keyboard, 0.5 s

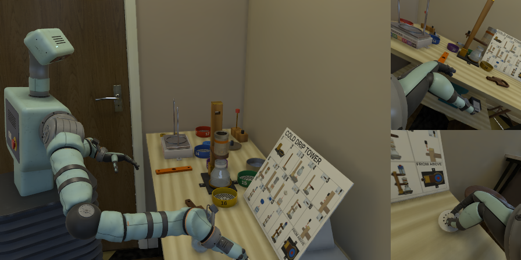R 138 744 916, 40 82 41, 72 0 -70, 3, tips 13 26 104, 14 47 105, 6 36 58. L -280 694 1413, 58 39 -71, -74 -11 -66, 81, tips 13 10 103, 18 -89 104, 3 -90 105. Base. Camera 1570, 0 35 94, 100 0 0

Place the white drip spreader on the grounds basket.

R> r51 w36 i1 q4 x3 middle 0 0 -3
